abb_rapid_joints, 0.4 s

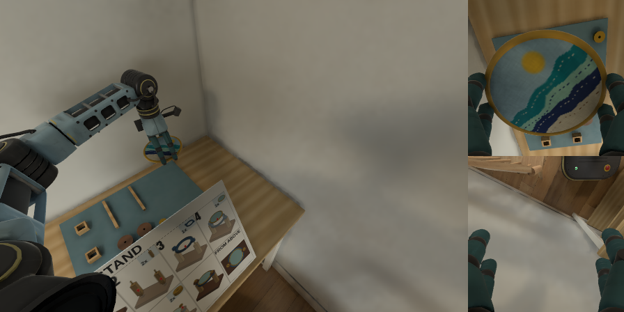R joints -32 83 61 131 -75 115 129, 308 -360 371, 0 0 -100, 0 100 0, 112, tips 19 -66 131, 19 66 131, -19 66 131, -19 -66 131. L joints 60 64 -54 83 -104 97 -113, 504 425 222, 0 0 -100, -60 -80 0, 112, tips 19 68 130, 19 -68 130, -19 -67 130, -19 67 130. Torso joints 780. Base. Head 20 46. Camera 129 28 681, 65 24 -72, 34 -94 0
T_ROB_R: MoveAbsJ [-31.5,83.4,60.6,130.8,-74.6,115.3,129.3], vmax, fine, tool0;
T_ROB_R: g_MoveTo 111.7;
T_ROB_R: Set_thumb [18.6,-65.8,131.2];
T_ROB_R: Set_index [18.6,65.7,131.2];
T_ROB_R: Set_middle [-18.6,65.7,131.2];
T_ROB_R: Set_ring [-18.6,-65.7,131.2];
T_ROB_L: MoveAbsJ [60.3,63.7,-53.8,82.6,-103.6,97.1,-112.6], vmax, fine, tool0;
T_ROB_L: g_MoveTo 111.7;
T_ROB_L: Set_thumb [19.2,67.6,129.6];
T_ROB_L: Set_index [18.6,-68.0,129.6];
T_ROB_L: Set_middle [-18.6,-67.2,130.1];
T_ROB_L: Set_ring [-18.6,67.3,129.8];
Set_torso [779.6];
Set_base [0.0,0.0,0.0];
Set_head [20.0,45.7];

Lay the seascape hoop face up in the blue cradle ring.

T_ROB_R: MoveAbsJ [-31.3,83.0,60.9,131.4,-74.3,115.7,129.7], vmax, fine, tool0;
T_ROB_L: MoveAbsJ [60.0,64.4,-53.7,83.3,-103.3,96.9,-112.4], vmax, fine, tool0;
T_ROB_L: g_MoveTo 104.5;
T_ROB_L: Set_thumb [18.8,54.8,133.4];
T_ROB_L: Set_index [18.6,-47.9,135.3];
T_ROB_L: Set_middle [-18.6,-46.7,135.2];
T_ROB_L: Set_ring [-18.6,48.0,135.1];
Set_base [-10.4,7.8,1.0];
Set_head [19.9,45.8];
